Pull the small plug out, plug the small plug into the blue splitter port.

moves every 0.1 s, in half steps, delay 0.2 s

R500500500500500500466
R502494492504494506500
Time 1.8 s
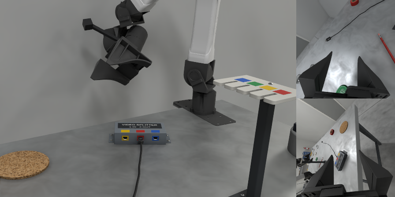C517 R475557462477553418442560555075 L563559309422563498542555573075

R505484482509482516500
R509476468517468529500
R516468459522454539500
R520466453526446545500
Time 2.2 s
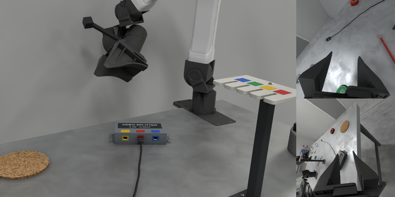C517 R476556460480554418435555552041 L563559309422563498542555573075

R522468453524444545500
R526472455522442545500
R528478459520442545500
R528484461520442545500
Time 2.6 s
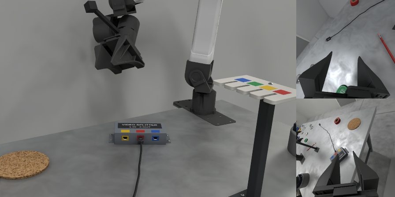C517 R480551451491561421409528532041 L563559309422563498542555573075

R528494463518442543500
R528496465516440541500
R527498469514440541500
R525500473512438543500
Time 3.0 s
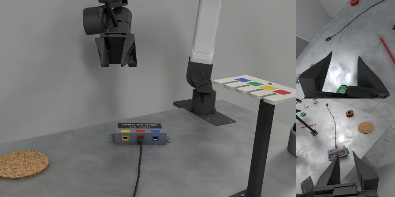C517 R485549444501568427400499497041 L563559309422563498542555573075

R521504475512438543500
R519506477510438542500
R521508477508438542500
R521510479508438542500
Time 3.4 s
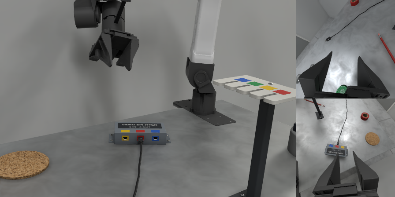C517 R489549439509575434413473459041 L563559309422563498542555573075

R519512481508438542500
R515516483506438542500
R513520483506436542500
R509520484504436542500
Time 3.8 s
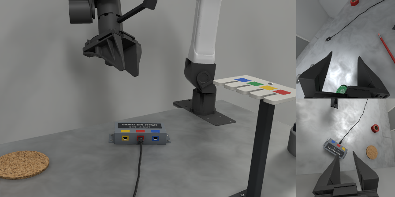C517 R494551435513580441445456429041 L563559309422563498542555573075

R507520484504434542500
R503522482504434542500
R501524480502436540500
R499524480502436540500
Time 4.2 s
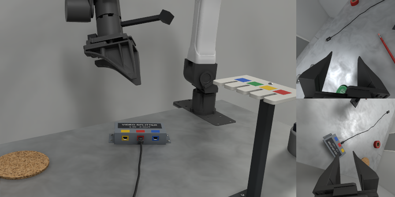C517 R497555432515585449491450414041 L563559309422563498542555573075

R497524480502434540500
R497526480500434538500
R499532480500434536500
R499532480502434534500
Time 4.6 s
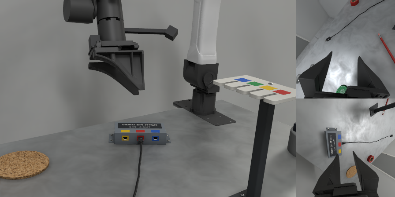C517 R498559429513588455538454420041 L563559309422563498542555573075

R499532478502434534500
R499534474502434534500
R497536470500434534500
R500538466500434534500
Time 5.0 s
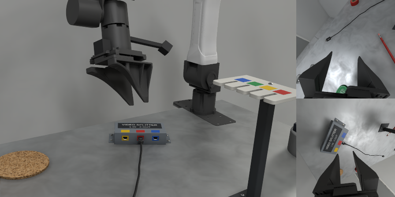C517 R498564425511591460577467445041 L563559309422563498542555573075

R500536464501434532500
R500532466501438530500
R499528470501448526500
R501526476501460520500
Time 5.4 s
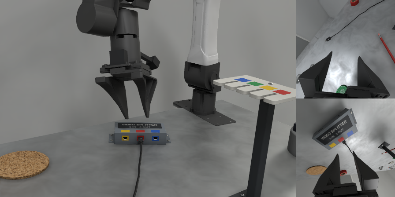C517 R498569418507592462598486483041 L563559309422563498542555573075

R503522482501470514500
R503516488502482508500
hold
R502510500504496502500
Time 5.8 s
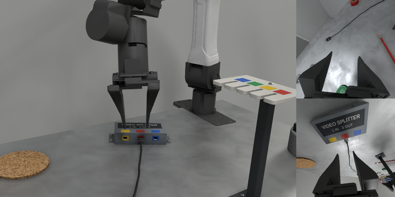C517 R497572413504593463600498507041 L563559309422563498542555573075

hold
R502510500502498500493
R504512506500498502500
R507516514500496506500
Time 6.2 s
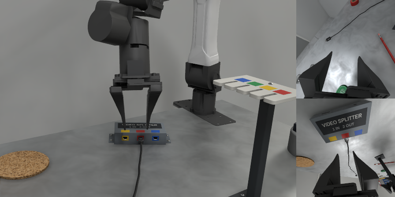C517 R498572413503593463600500509041 L563559309422563498542555573075

R511526525498496508500
R505532530498498510500
R501536526
R497538518502498506500
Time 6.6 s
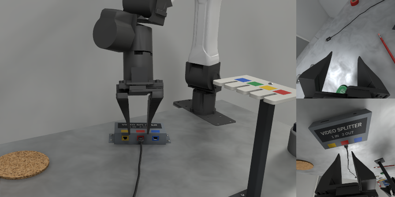C517 R499576416502593463600502510034 L563559309422563498542555573075

R495530512
R496518508502500502500
hold
R500510506504500500466
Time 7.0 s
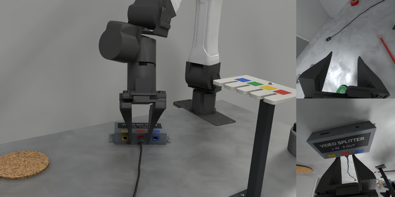C517 R499582419499593463599505511034 L563559309422563498542555573075

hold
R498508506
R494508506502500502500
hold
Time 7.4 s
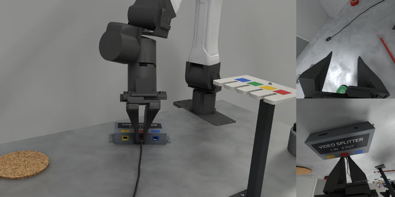C517 R500582419500593463599504511010 L563559309422563498542555573075

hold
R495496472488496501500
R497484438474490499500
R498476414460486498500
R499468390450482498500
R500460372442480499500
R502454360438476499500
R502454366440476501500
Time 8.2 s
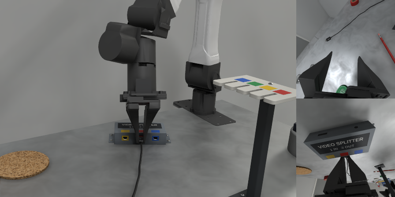C517 R500582417502592461599503511010 L563559309422563498542555573075

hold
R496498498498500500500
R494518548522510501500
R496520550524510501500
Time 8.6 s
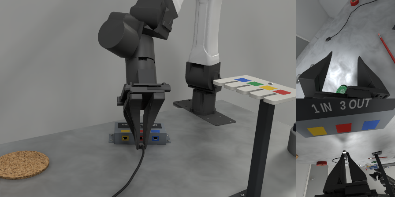C517 R501577402507580440598507519011 L563559309422563498542555573075

hold
R497504512
hold
hold
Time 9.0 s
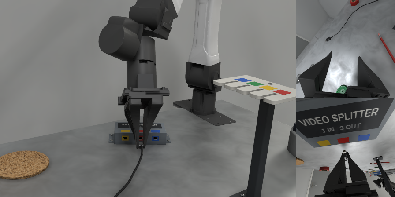C517 R500579408504586448599506516010 L563559309422563498542555573075

R512502507504502498500
R526502507506502500500
R536506512512504501500
R544508512516504501500
R537508514518506499500
